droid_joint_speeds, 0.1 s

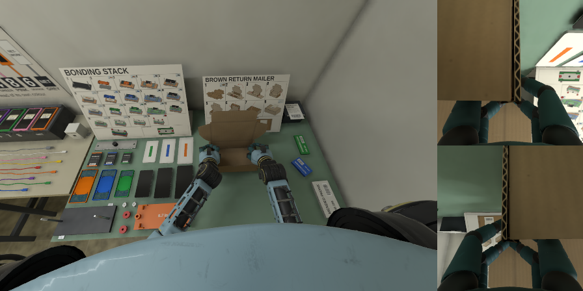R joints -26 -5 -2 114 -10 -35 -84, 456 -221 951, 80 -5 -60, 7 100 0, 4, tips 19 -10 131, 19 11 130, -19 5 129, -19 -7 129. L joints -6 -5 -39 92 -45 -49 -40, 476 -10 949, 80 -5 -60, 6 100 0, 5, tips 19 10 131, 19 -12 130, -19 -6 130, -19 6 130. Torso joints 894. Base. Head -7 59. Camera 119 -9 1578, 51 -6 -86, -12 -99 0

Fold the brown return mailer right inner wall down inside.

[0.02, 0.00, 0.01, -0.08, 0.00, 0.05, 0.01, 1.00, 0.000, 0.000, 0.000, 0.000, 0.000, 0.000, 0.000, 0.000, 0.000, 0.000, 0.000, 0.000, 0.02, -0.01, 0.01, -0.08, -0.03, 0.05, 0.05, 1.00, 0.000, 0.000, 0.000, 0.000, 0.000, 0.000, 0.000, 0.000, 0.000, 0.000, 0.000, 0.000, -0.011, 0.000, 0.000, 0.00, 0.00, 0.00]
